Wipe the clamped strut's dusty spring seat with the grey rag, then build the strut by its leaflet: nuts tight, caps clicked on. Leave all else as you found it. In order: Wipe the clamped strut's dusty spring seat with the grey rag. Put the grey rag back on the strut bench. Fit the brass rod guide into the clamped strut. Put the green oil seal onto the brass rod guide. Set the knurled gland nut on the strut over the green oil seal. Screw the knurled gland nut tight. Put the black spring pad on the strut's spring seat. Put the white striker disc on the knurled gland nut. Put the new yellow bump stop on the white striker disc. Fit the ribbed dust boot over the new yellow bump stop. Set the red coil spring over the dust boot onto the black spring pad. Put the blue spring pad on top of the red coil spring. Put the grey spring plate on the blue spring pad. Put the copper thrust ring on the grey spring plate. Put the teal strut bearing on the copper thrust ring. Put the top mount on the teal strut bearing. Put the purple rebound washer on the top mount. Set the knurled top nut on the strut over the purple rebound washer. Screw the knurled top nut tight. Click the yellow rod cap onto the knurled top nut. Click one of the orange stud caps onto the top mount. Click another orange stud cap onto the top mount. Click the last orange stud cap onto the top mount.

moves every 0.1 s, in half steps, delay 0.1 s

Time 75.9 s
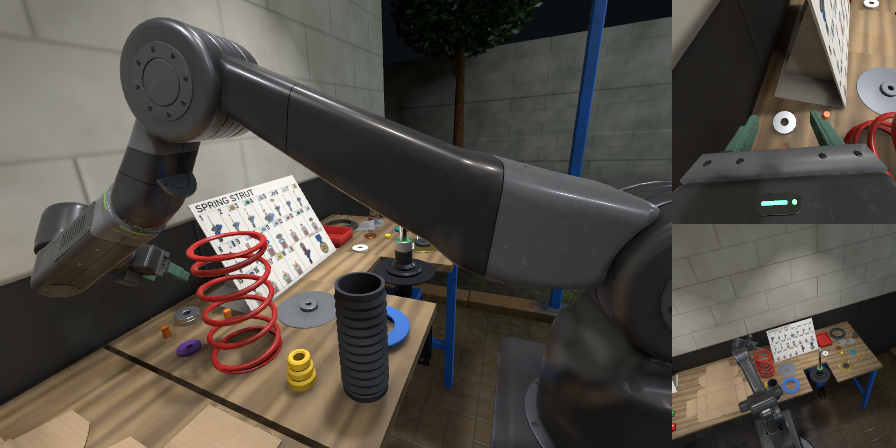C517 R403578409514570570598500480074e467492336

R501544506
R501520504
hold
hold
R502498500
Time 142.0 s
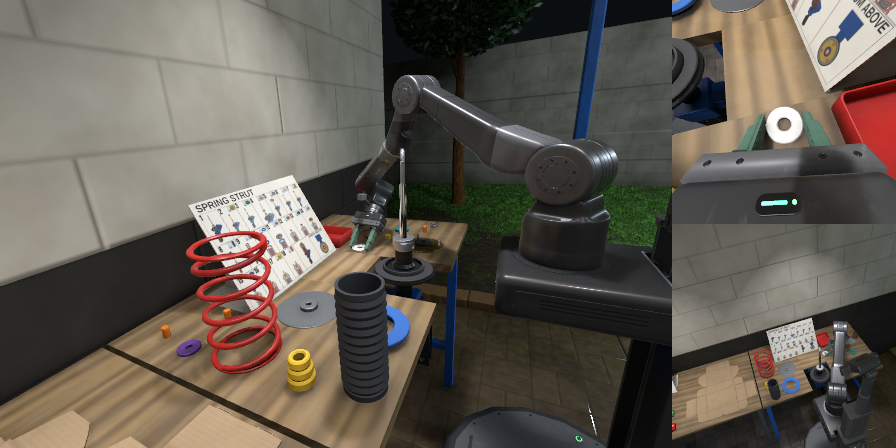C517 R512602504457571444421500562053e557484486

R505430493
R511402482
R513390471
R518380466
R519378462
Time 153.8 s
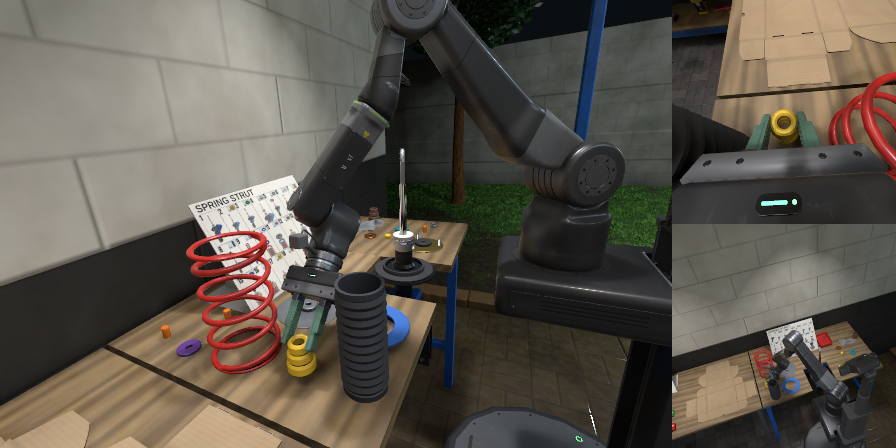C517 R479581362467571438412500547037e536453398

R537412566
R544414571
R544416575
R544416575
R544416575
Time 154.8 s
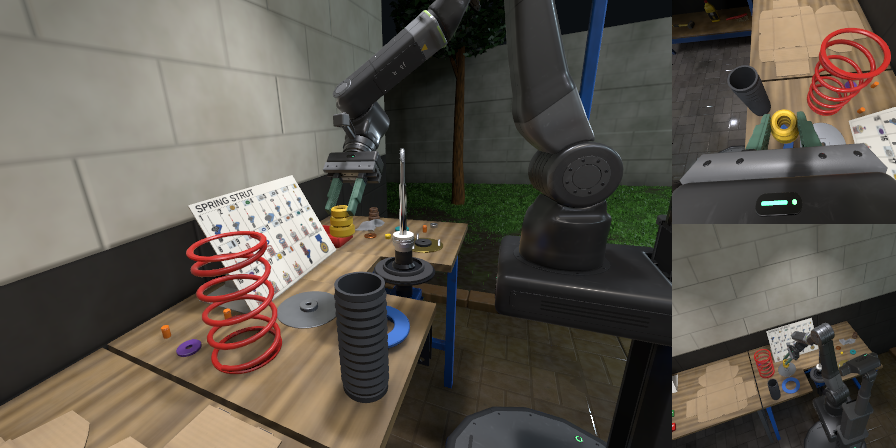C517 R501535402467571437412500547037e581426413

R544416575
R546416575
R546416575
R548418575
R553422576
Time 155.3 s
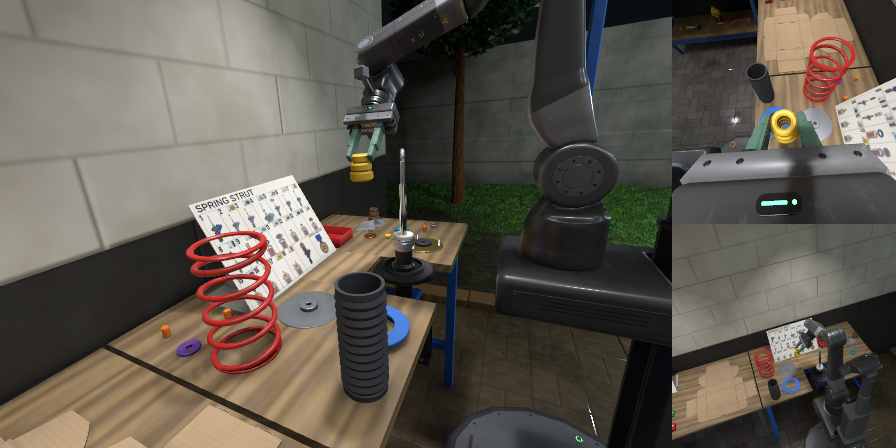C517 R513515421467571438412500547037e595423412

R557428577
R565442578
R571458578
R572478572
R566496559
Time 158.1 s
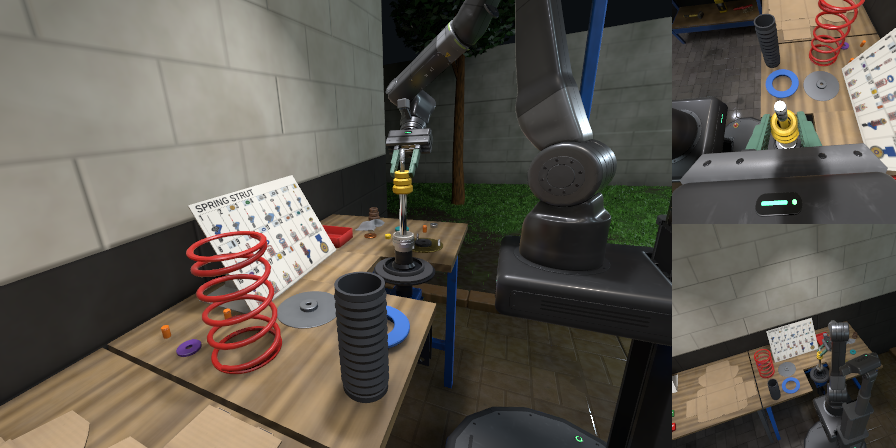C517 R539535450467570437412500547037e591426429

R500594498
R500576498
R502556498
R502538498
R502526498
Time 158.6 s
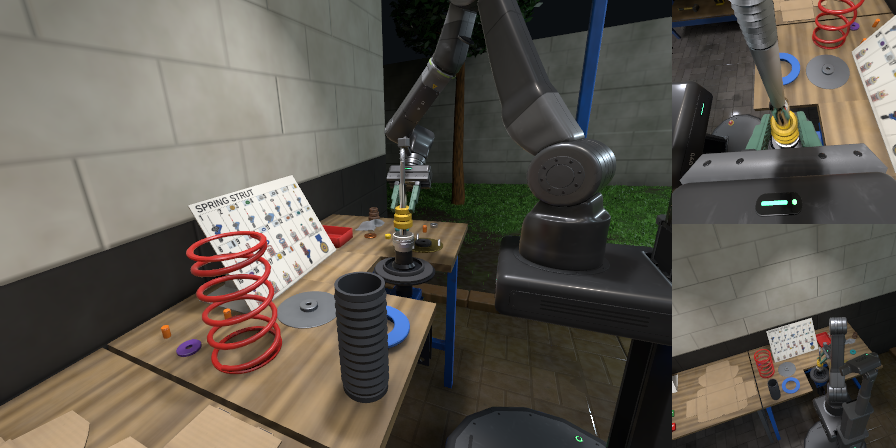C517 R539557450467570437412500547037e579434444

R500514498
hold
hold
R502502498502500500518
hold
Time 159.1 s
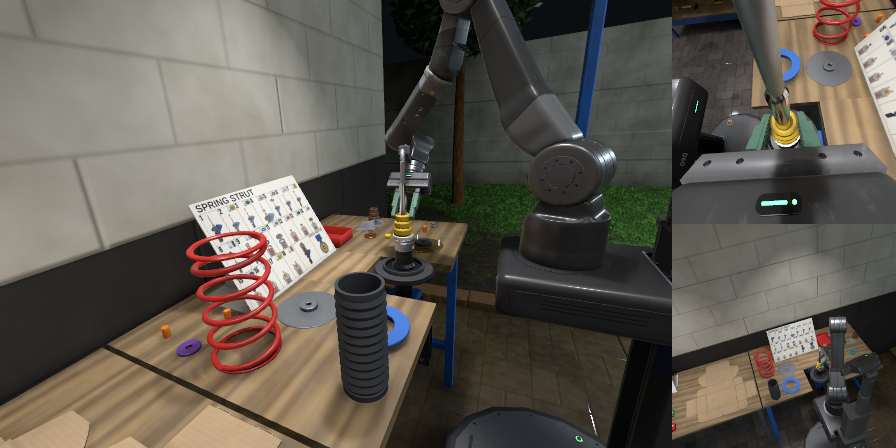C517 R539561450467570437412500547037e577436447

hold
R500500498
hold
hold
hold
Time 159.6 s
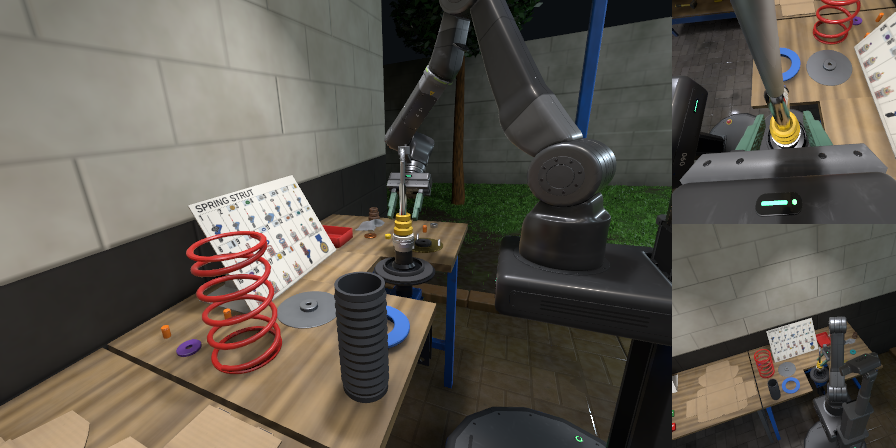C517 R539561450467571438412500547055e577436447

hold
R516486523
R533472547
R553466547504504497500
R568466528507506495500
R571468497508506497500
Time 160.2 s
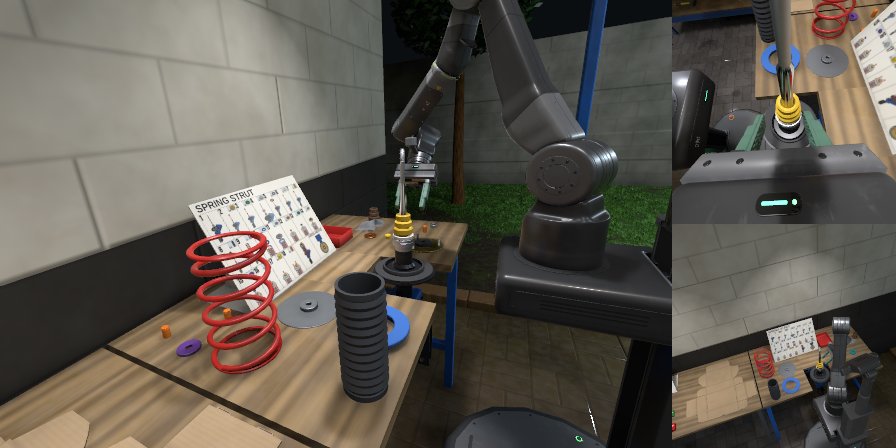C517 R547556459467572440412500548055e582434447

R561472468508506497500
R544472431506506497500
R527470402502504498540
R506474387
R483480385
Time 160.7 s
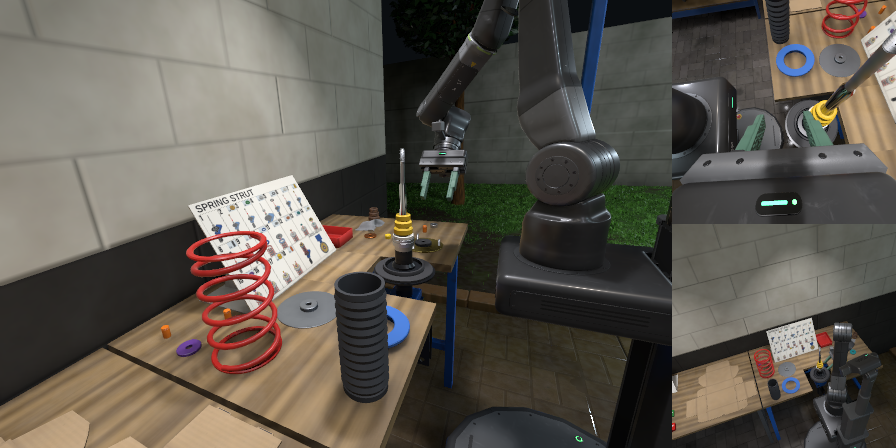C517 R560548443465576445415500553055e596425430

R461484387498500500500
R445488388496498503500
R435492388
R429494391496498503500
R424494394496498503500
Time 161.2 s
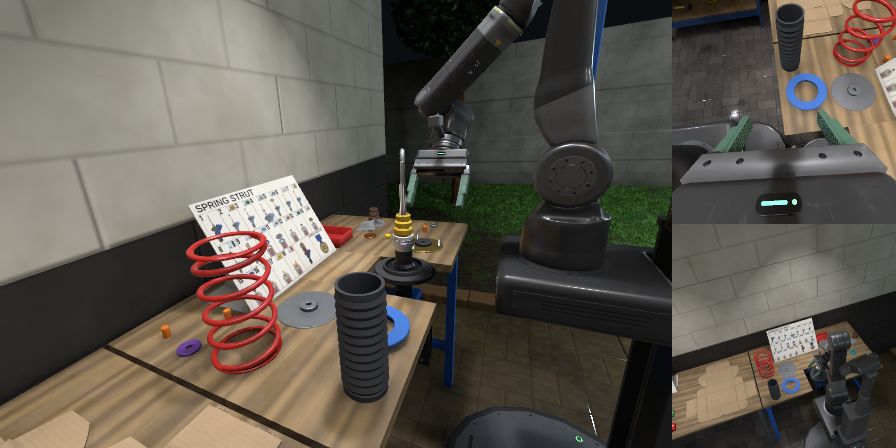C517 R547545412466575443414500552095e603422410

R420494397496498503500
R418496397496496503500
R418496397494496503500
R417496399
R415498402496496503500
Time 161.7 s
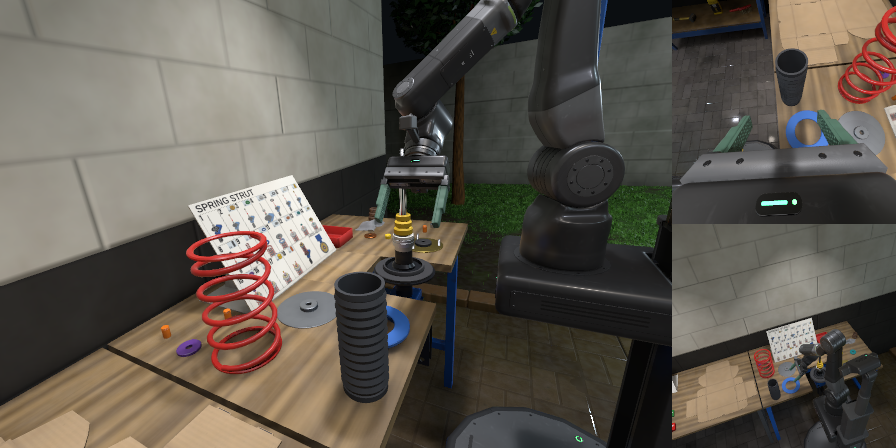C517 R524544382466573440413500549095e595422405

R420498407496496503500
R428498418496498503500
R446498437496498503500
R461500456
R478500478
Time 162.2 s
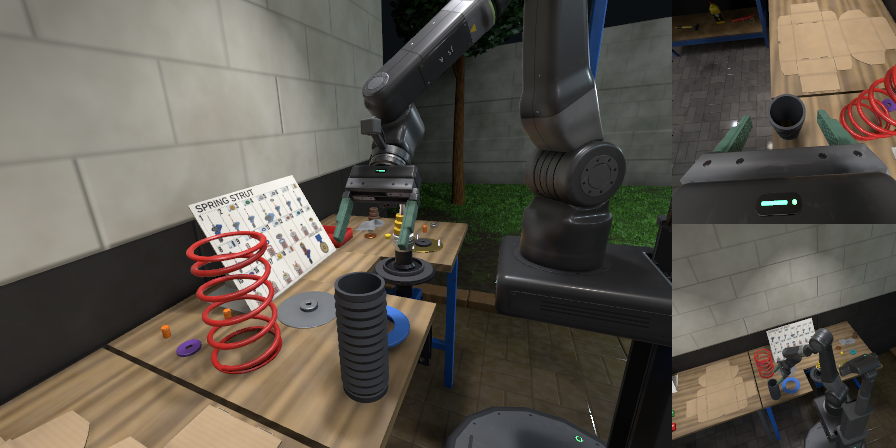C517 R508543363467571438412500547095e584425400

hold
hold
R502498502
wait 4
R503498504
hold
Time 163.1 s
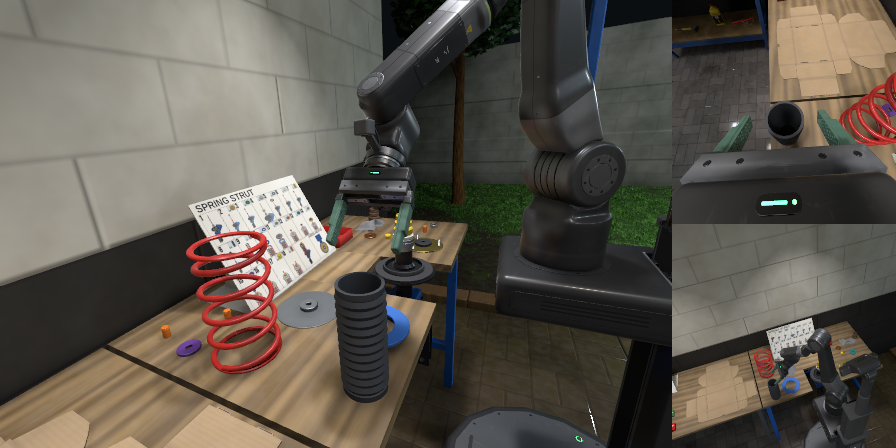C517 R506544361467571438412500547095e582426399

hold
hold
R496520489
R489540476
R487550474500500498500
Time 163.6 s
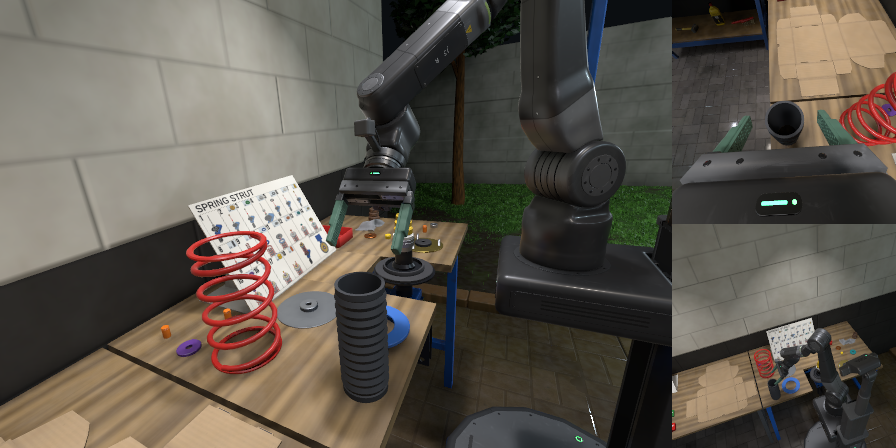C517 R506545360466571438412499547095e580426399

R490548481
R496542491
R500534498
R502528502
R502526502
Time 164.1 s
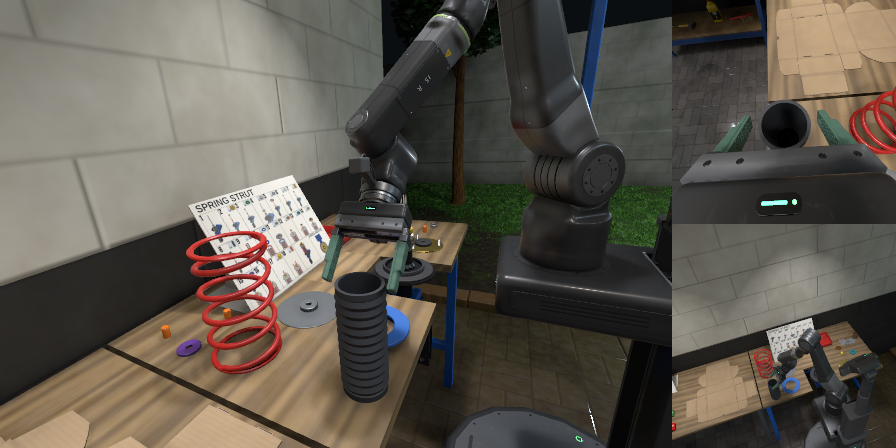C517 R504557356467571438412500547095e566432396

R502514502
R502504502
hold
R502498502500500500478
hold
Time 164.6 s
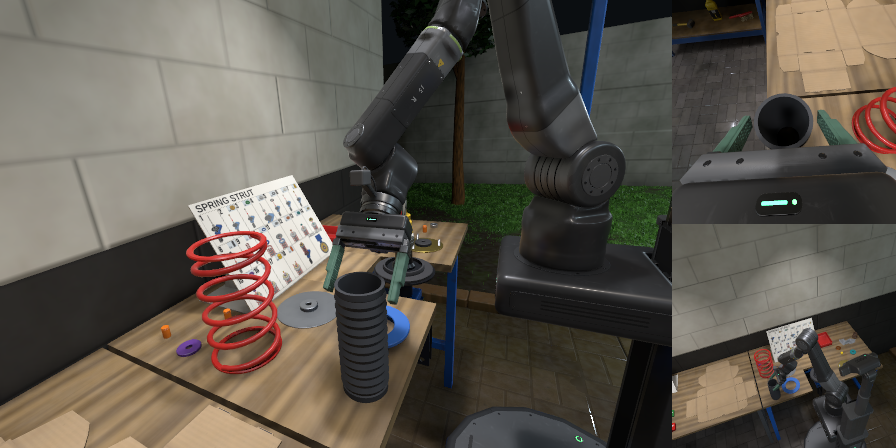C517 R504561356467571438412500547095e563433395

hold
hold
hold
hold
hold
R502498502500500500497
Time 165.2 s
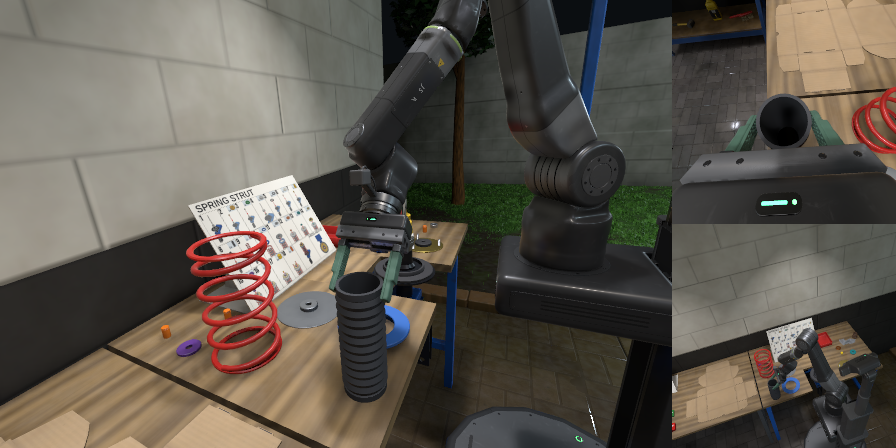C517 R504561356467571438412500547073e563433395

R502498502500500500496
R502498500500500500509
hold
hold
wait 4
R502498502500500500522
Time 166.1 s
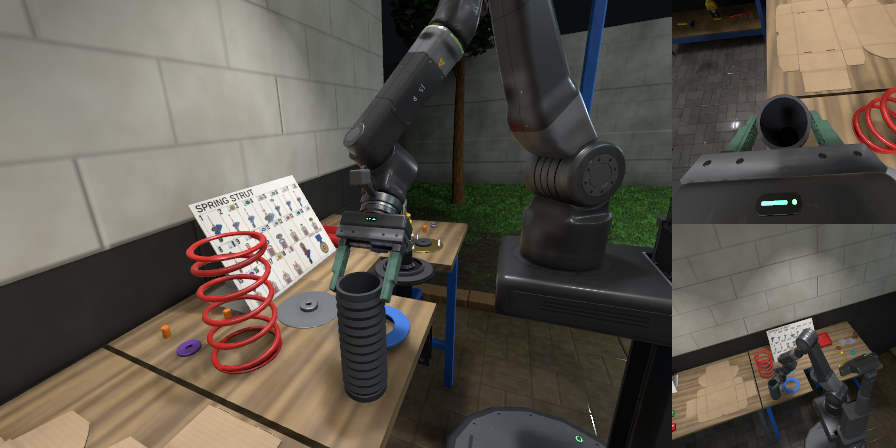C517 R504561356467571438412500547073e563433395

hold
hold
R502500500500500502500
hold
R502484502
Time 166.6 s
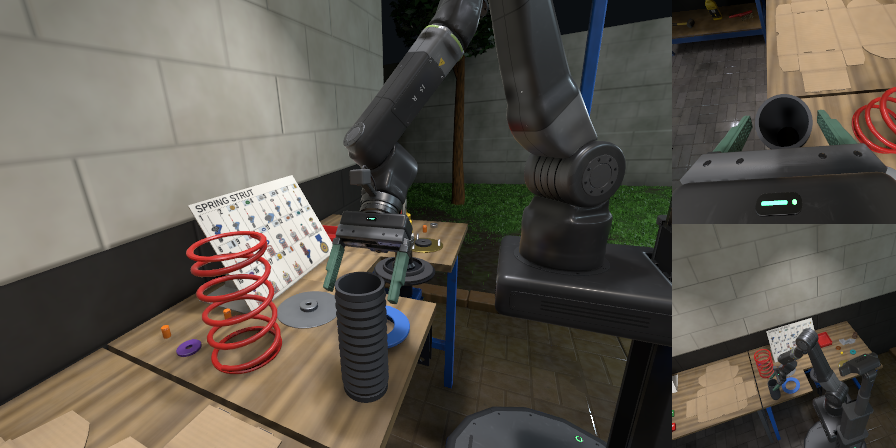C517 R504561356467571438412500547095e563433395

R500460502
R505442507
R511436516
R515442524
R513454526
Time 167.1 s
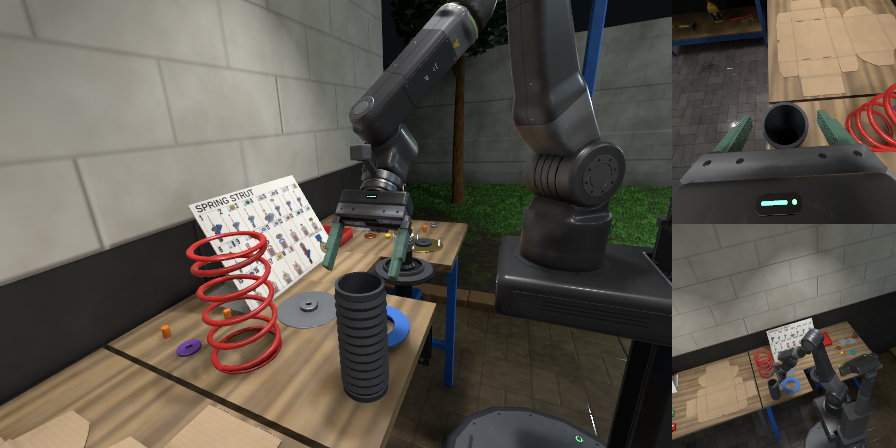C517 R505549358467571438412500547095e577427398

R510470521
R506486509
hold
hold
hold
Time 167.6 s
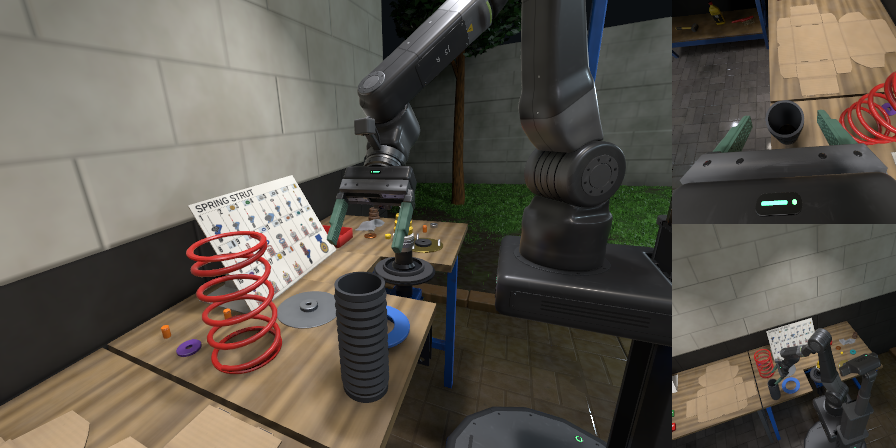C517 R507543361467571438412500547095e582425399

R496518487498500500500
R489538476
R487550474
R490550481
R496542491
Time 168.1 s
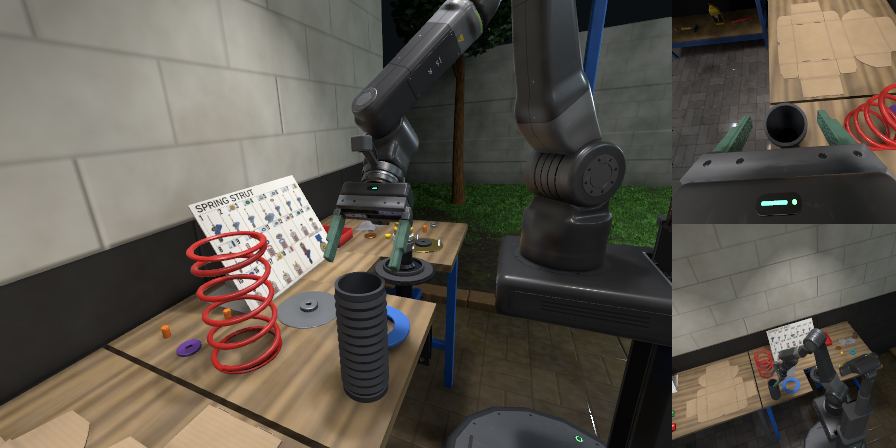C517 R505550357467571437412500547095e574428397

R500534498
R502528500
R502526502
R502514502
R502504502
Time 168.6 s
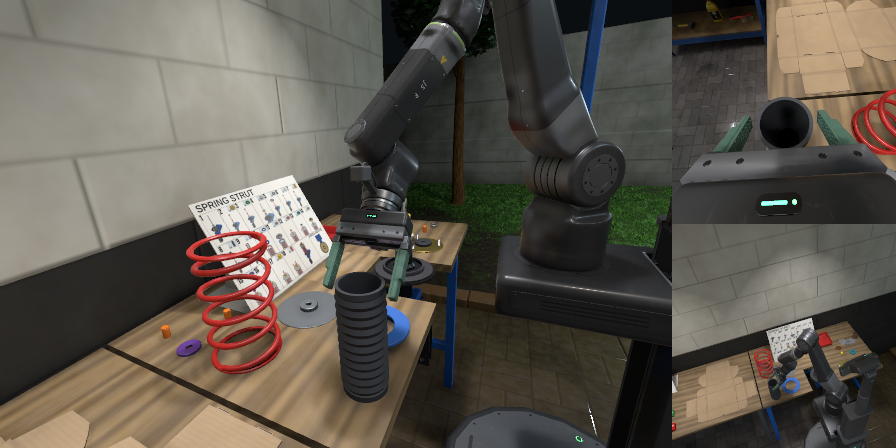C517 R504561356467571437412500547095e563433395

hold
R502498502500500500478
hold
hold
hold
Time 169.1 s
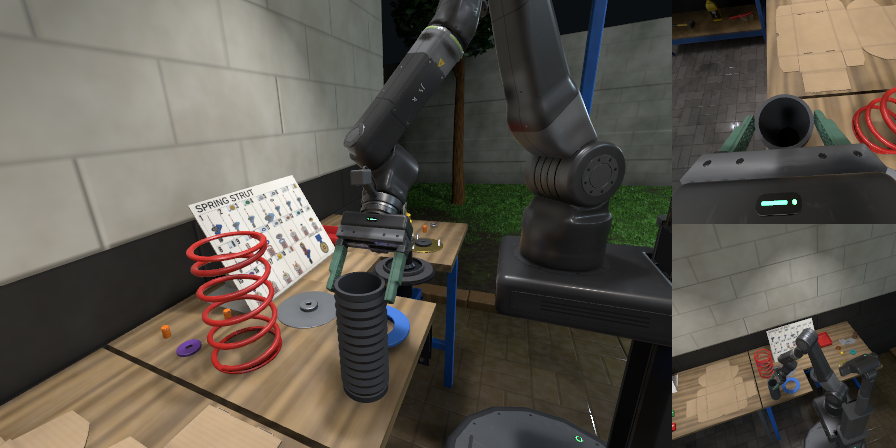C517 R504561356467571437412500547077e563433395

hold
hold
hold
hold
R503468506500500500497
R505434515500500500496
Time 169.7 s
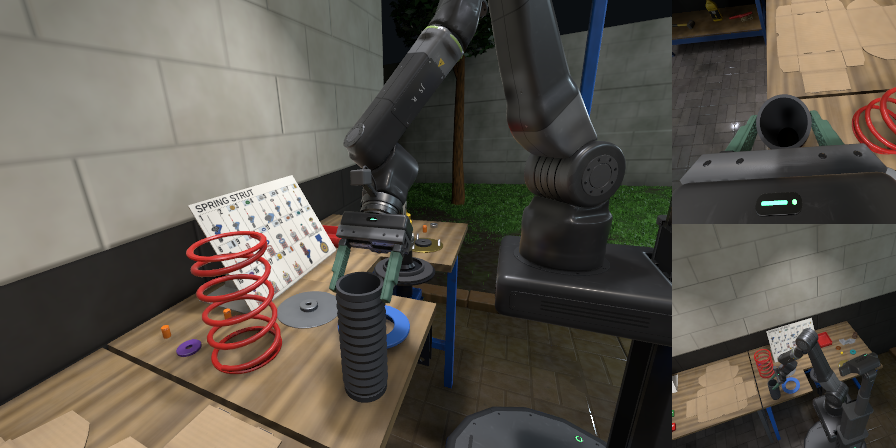C517 R504560356467571437412500547073e563433395

R512412534500502500509
R518404556500504500490
R523400569
R521424557500502502500
R511466528
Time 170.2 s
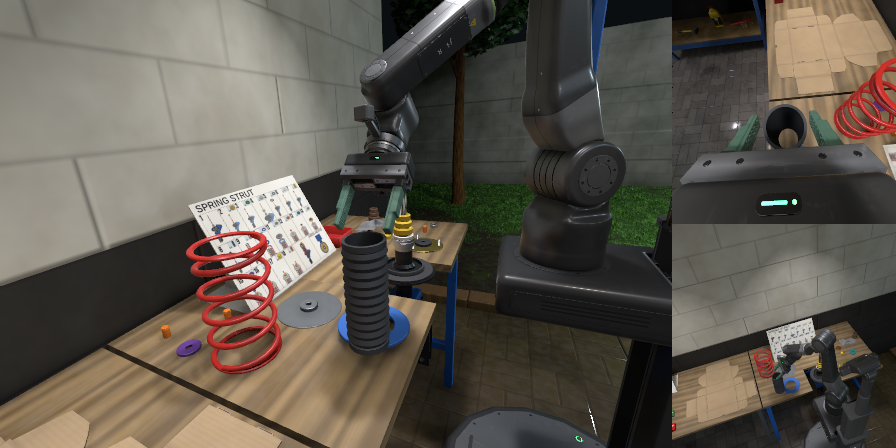C517 R508535370465570438413500549072e591423402

R501494506
R498502498500500498510
hold
hold
hold
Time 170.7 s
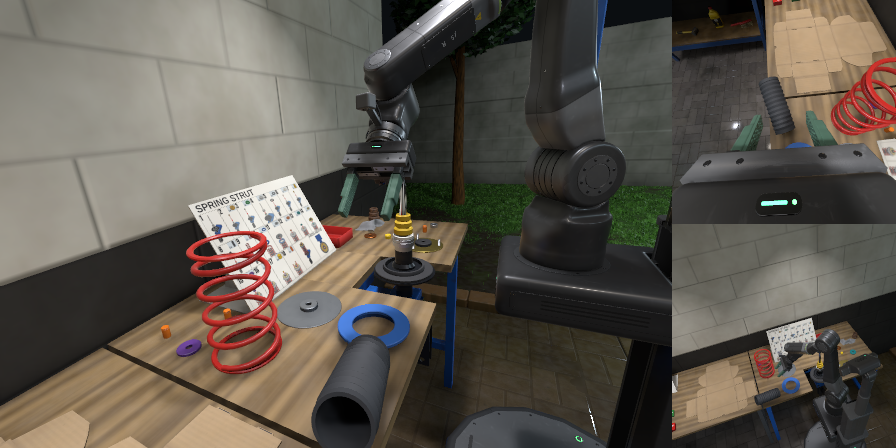C517 R508534370466571438413500549063e592423402

hold
hold
hold
R499514486511498494531
R494530469524494487500
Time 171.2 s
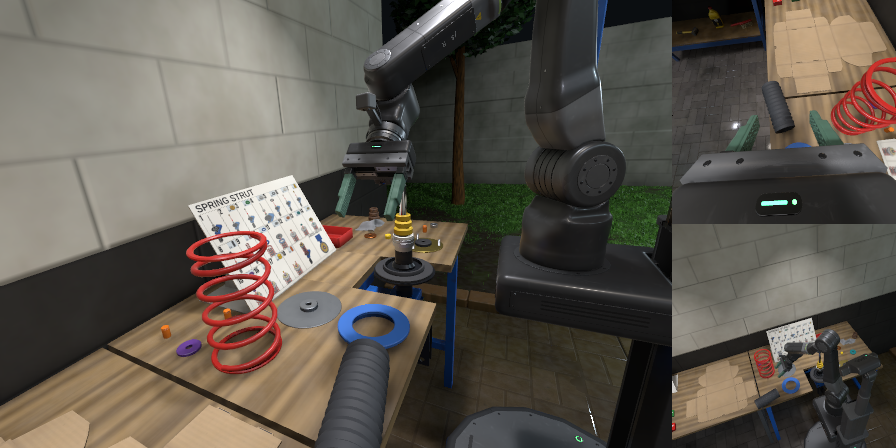C517 R508535369467573440412501548094e591423402

R491542453535492481500
R488548447543492478500
R487550441547492479500
R487550441547492479500
R488548445547492479500
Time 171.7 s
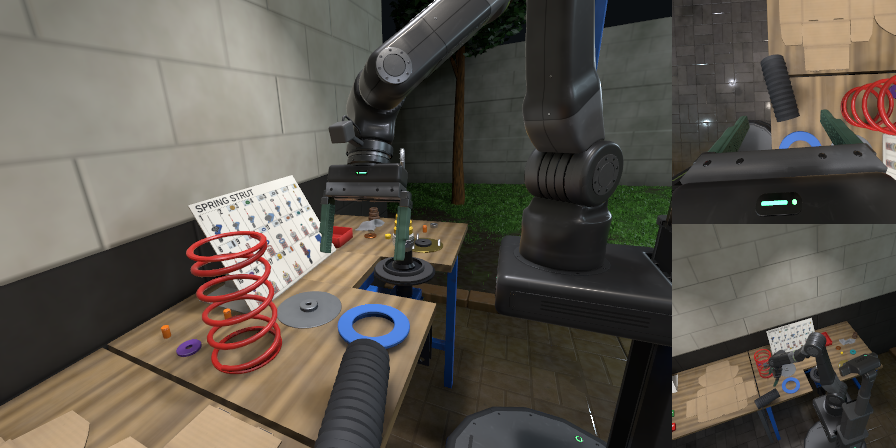C517 R506547356486594468409501542104e581426391

R488548447547492481500
R488546447548490483500
R488544447548490483500
R488544447548492483500
R486544446548492483500
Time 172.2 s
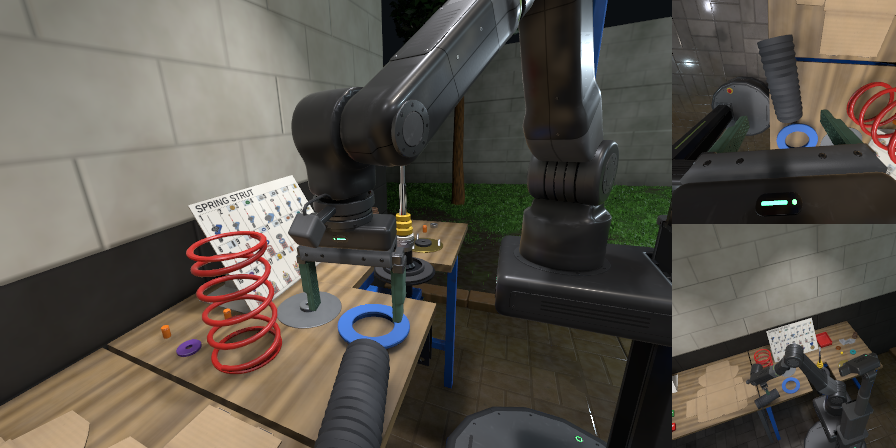C517 R502560341504599512406500534104e564440367

R486542446548492485500
R486540448548490485500
R487536452544492486500
R488532455541494488500
R492522467531494492500
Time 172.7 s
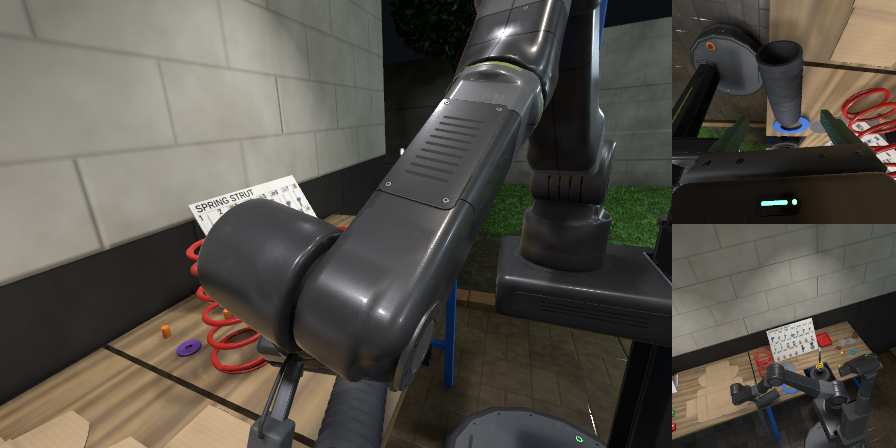C517 R498571326515583554404500526104e552466340

R496514478521494494500
R499506492510498498500
hold
hold
hold
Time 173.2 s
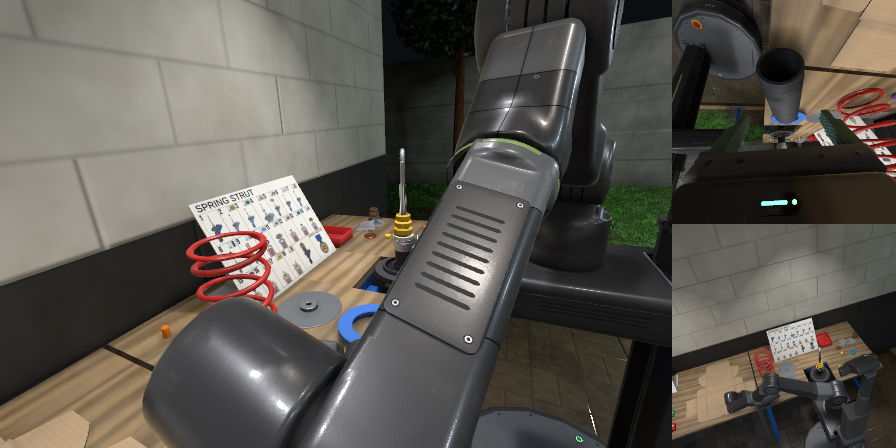C517 R497574322516574565403500524104e549481331

hold
R500526502502500500500
R501554504506500499500
R501570504506500497500
R501570504504500499500
R503560504502500500500
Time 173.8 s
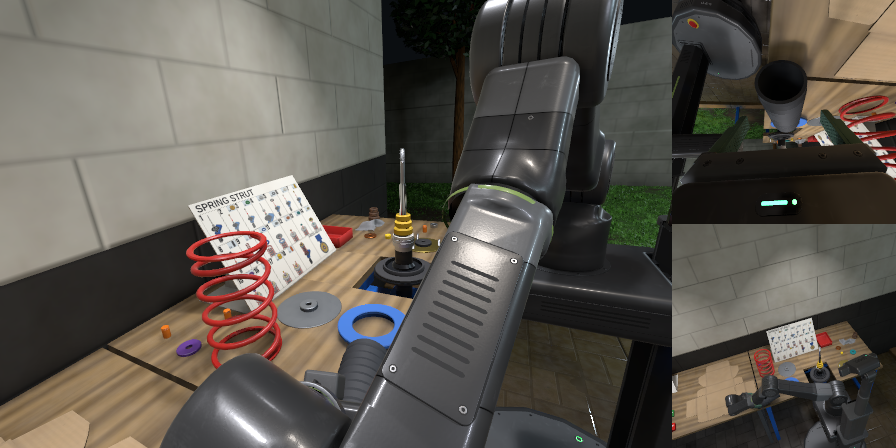C517 R496584322517572567403500524104e547488328

R502546502
R500538502500500500500
R500532502
R500518502
R502504502
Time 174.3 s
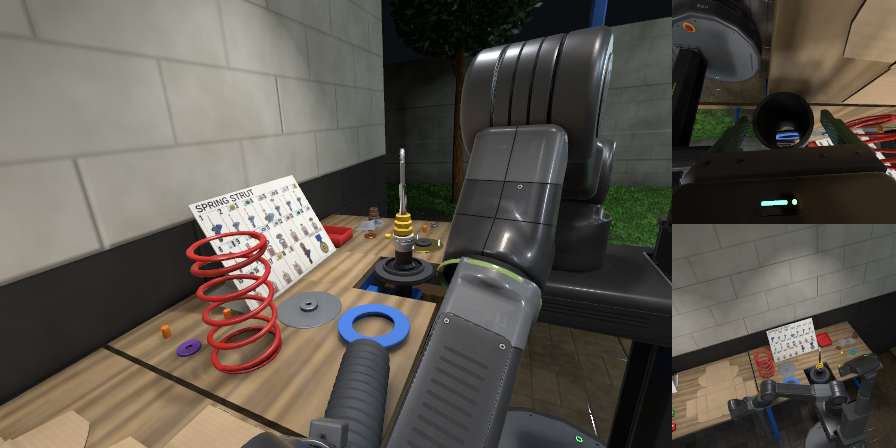C517 R496597322517571568403500524104e544499325

hold
R502498502500500500496
hold
hold
hold
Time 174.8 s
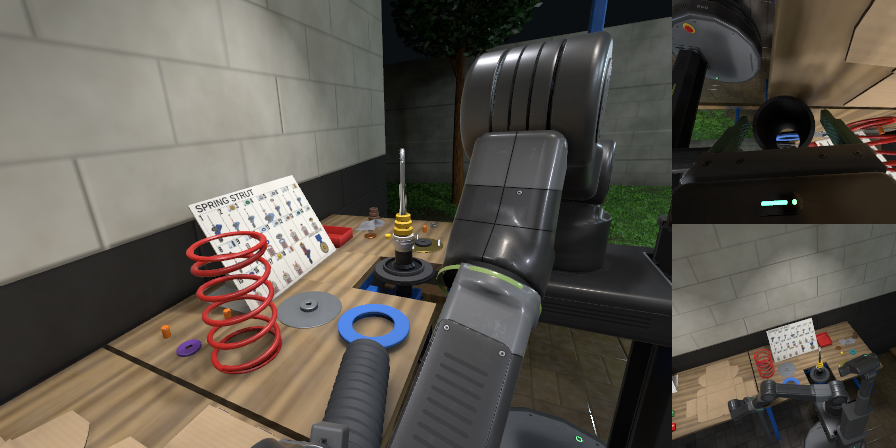C517 R497598322517571568403500524100e544499325

R500498502500500500496
hold
R500500502500500500496
hold
R502498502500500500496
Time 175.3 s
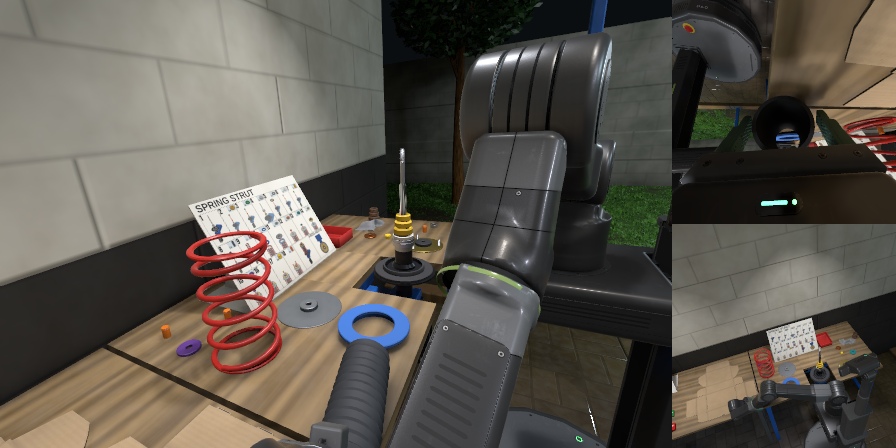C517 R496598322517571569403500524092e544499325

hold
R502498500500500500496
hold
R500500502498500500496
hold
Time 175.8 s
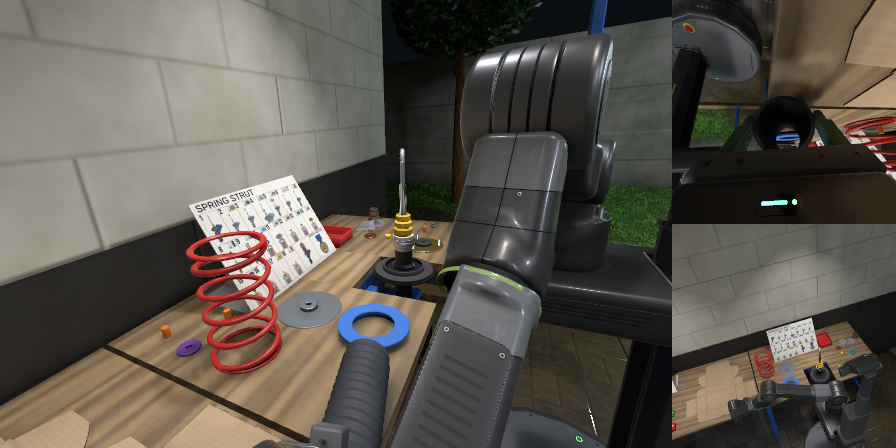C517 R497598322517571569403501524080e544499325

R500498502500500502496
hold
R502498502500500500496
hold
R500498502500500500496
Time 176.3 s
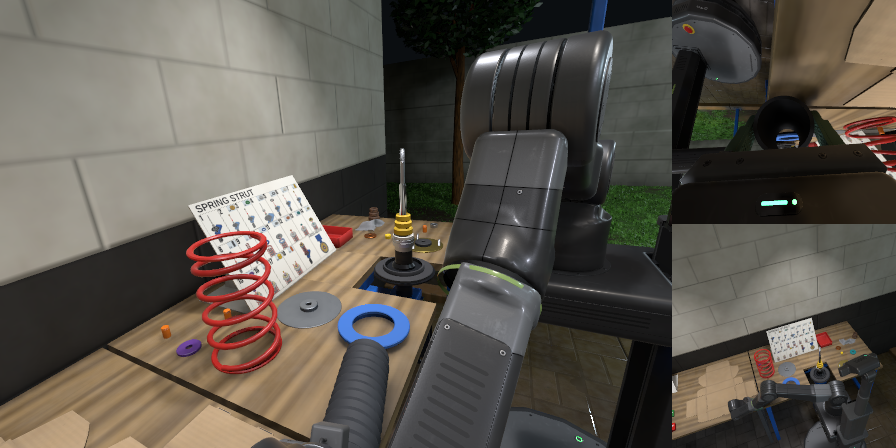C517 R497598322517571568403500524074e544498325

hold
R500498502500500500496
hold
R502500502500500500496
hold
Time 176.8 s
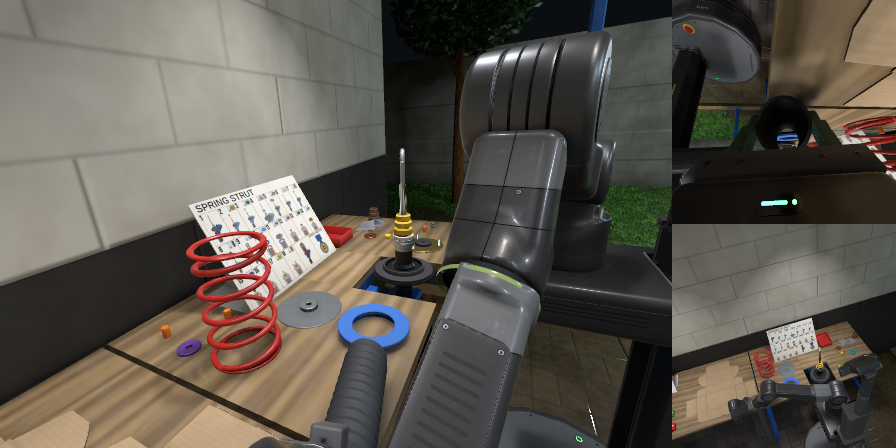C517 R496598322517571568403500524069e544498326

R502500500500500500496
R500490500494500501500
R498472500487502504496
R494456501481502506500
R492448501477502506496
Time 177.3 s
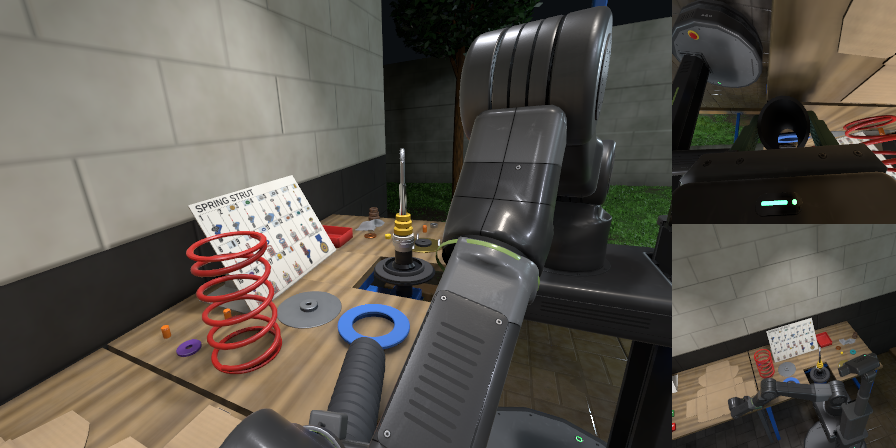C517 R496594322516576563403500525064e545494327

R492446503473502507500
R493446505471504507500
R493446507473504507496
R494448509473502507500
R496450513471502509496
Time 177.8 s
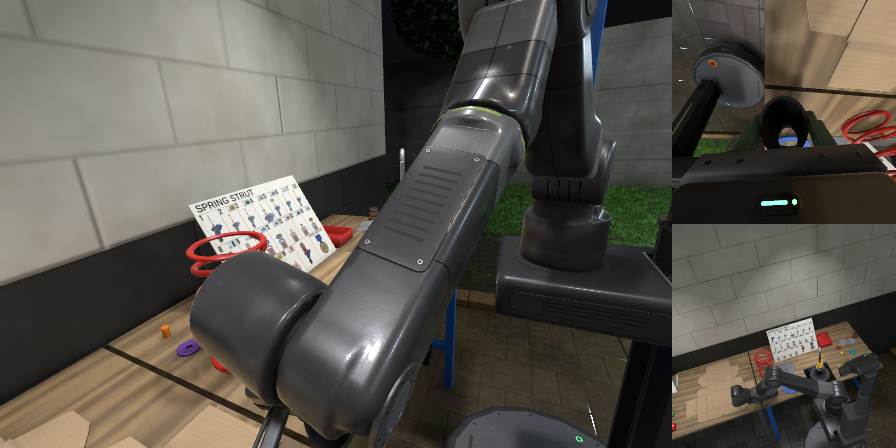C517 R493579323511591539404500527061e549469340

R497450515471504509500
R497452517471504507496
R497454519471502507500
R498456523471502509500
R500456524471504509496
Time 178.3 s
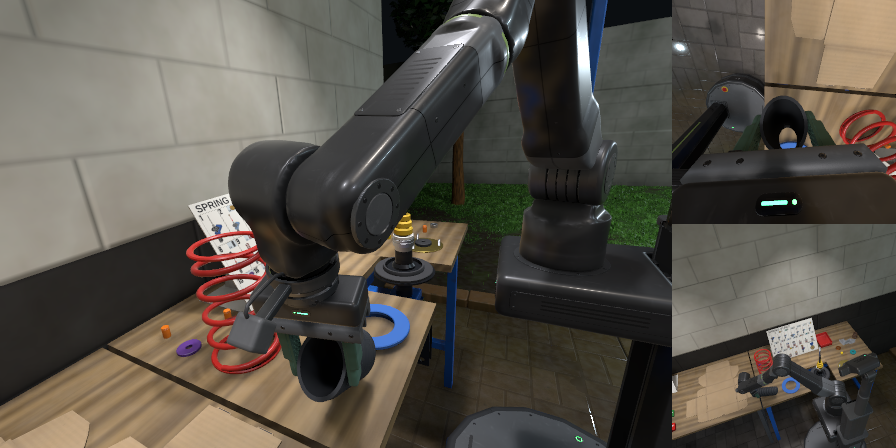C517 R492567328504599511405500530059e555451355

R501458526471504509500
R501462528470504512500
R501464530470504512506
R504466532469502510500
R506470533469502510500
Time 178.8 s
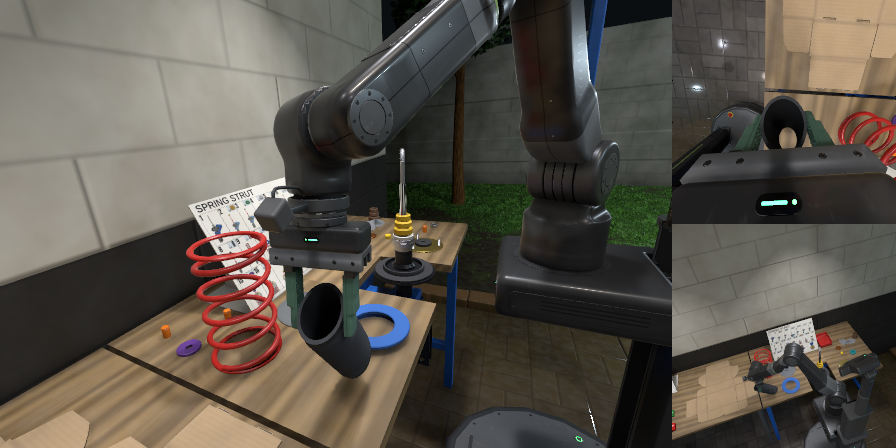C517 R492558334494599485406500533057e561441368

R507474537469502510500
R507476539470502512500
R509480539470504512500
R509486539469504510500
R510492541469502510500
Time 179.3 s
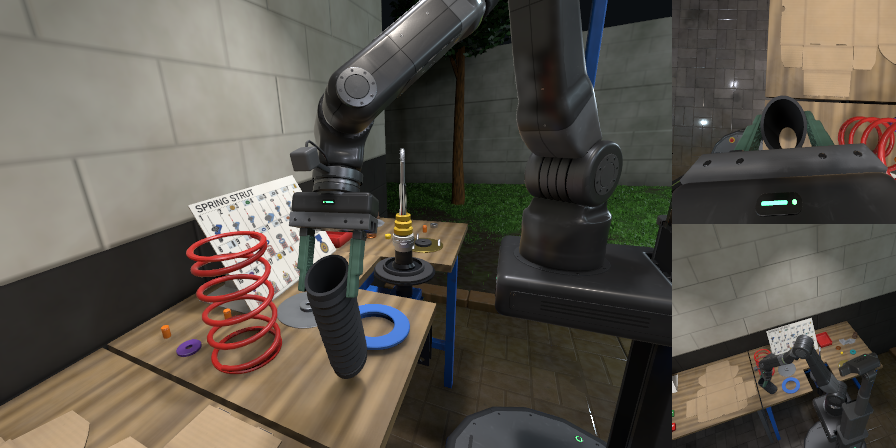C517 R494552344484589457407500536057e568433382

R512496541472502511500
R511498537474504511500
R510500531477502510500
R509500525481500508500
R507500517489500504500
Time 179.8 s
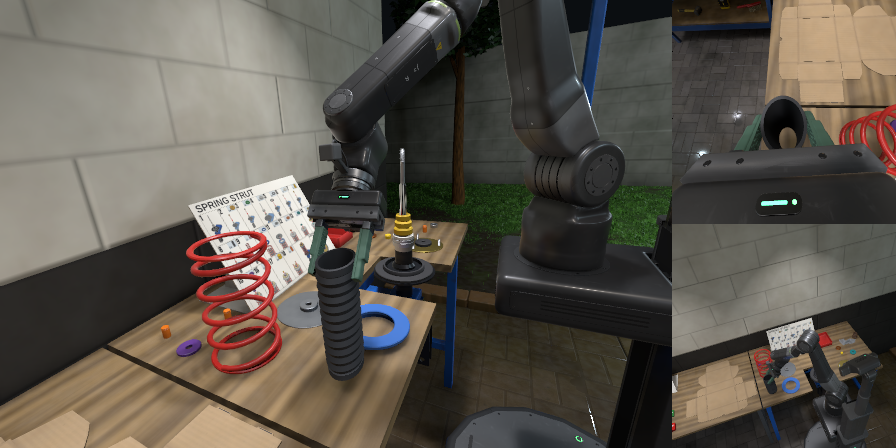C517 R496551354474573436408500538057e566432395

hold
R502498502498500500500
hold
hold
hold
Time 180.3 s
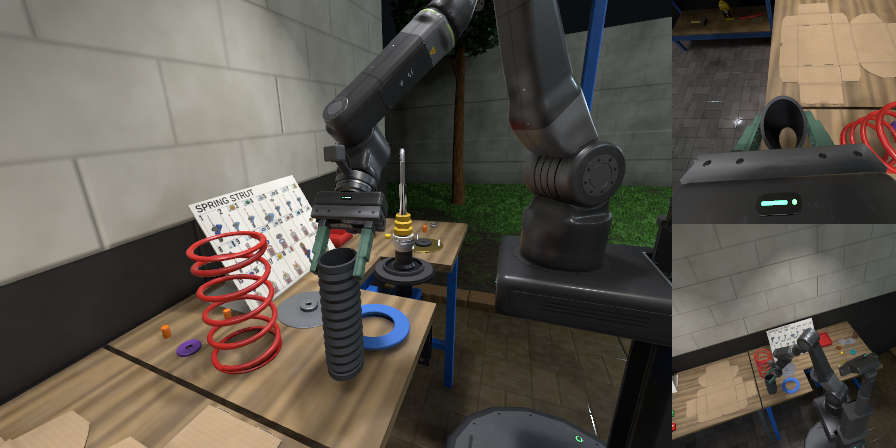C517 R496551355473571435408500538057e566432396

R502498500
R502498500500500502500
R504498499
hold
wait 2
R505468507500502500500
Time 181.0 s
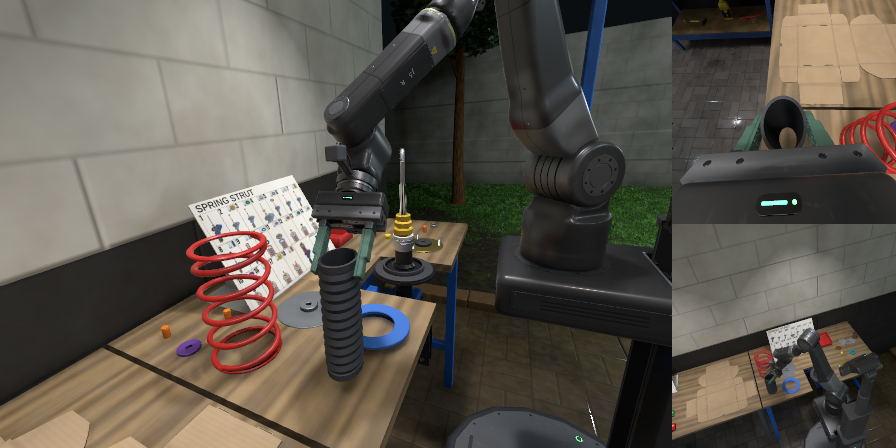C517 R496551355473571435408500538057e566432396

R509436517
R521420537500502500500
R530418553500504500500
R534416565500504500508
R537416568500504500500
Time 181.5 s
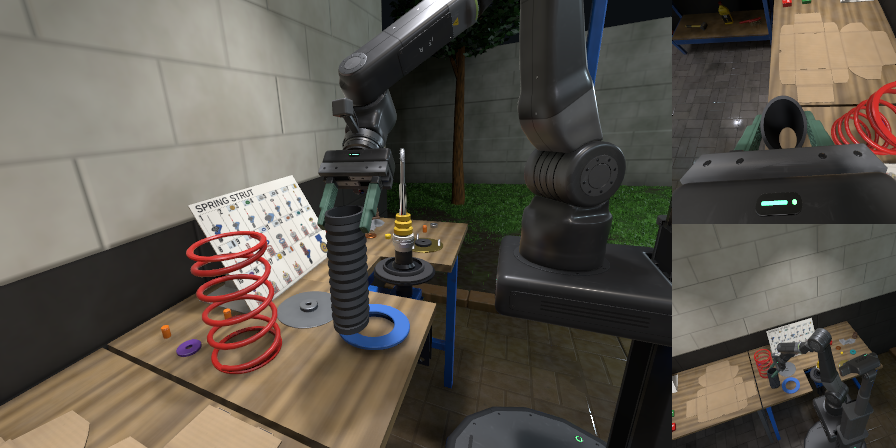C517 R502532366471571436409500541057e587424401

R537416570500506500500
R536416573
R536418573502504500500
R536420573502506500500
R536420573500506500500
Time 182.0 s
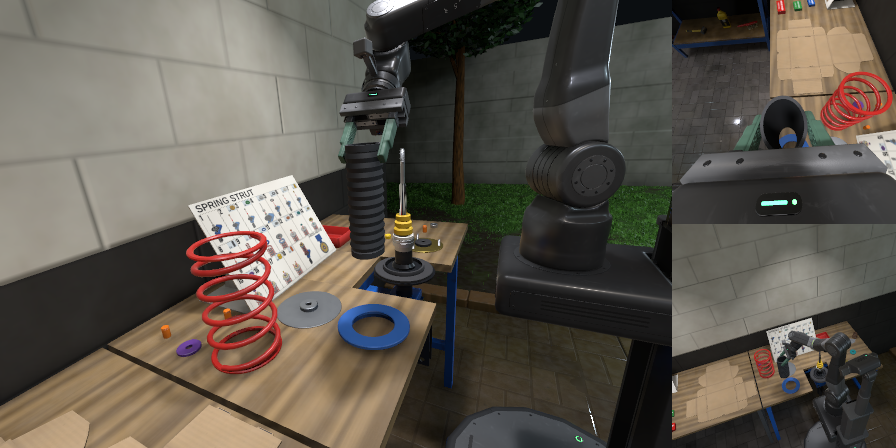C517 R512509385468571438411500546058e611421404

R534420575500506500500
R532422577500508500500
R533424579500510500500
R531426580500510500500
R529428582500510500500
